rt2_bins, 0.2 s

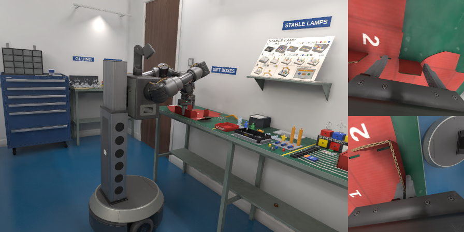R 476 -16 24, 1 0 -100, -100 0 -1, 3. L 635 113 34, 7 0 -100, 100 0 7, 90. Base. Camera -667 -1408 418, 58 78 -23, 81 -58 7

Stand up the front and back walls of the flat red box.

0 128 128 127 128 128 128 255 124 128 128 128 131 128 46 128 128 128
